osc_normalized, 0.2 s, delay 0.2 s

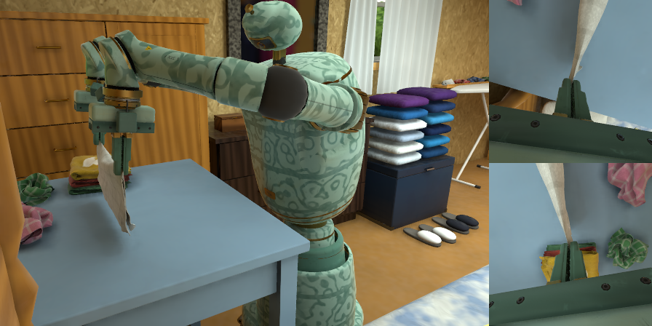R 626 -93 989, 13 0 -99, 99 1 13, 2. L 627 179 989, 13 1 -99, -99 -1 -13, 2. Base. Camera 748 876 1204, -47 -83 -30, -87 50 -1

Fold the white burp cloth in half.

[0.000, 0.000, 0.000, 0.000, 0.000, 0.000, 1.00, 0.000, 0.000, 0.000, 0.000, 0.000, 0.000, 1.00, 0.000, 0.000, 0.000]
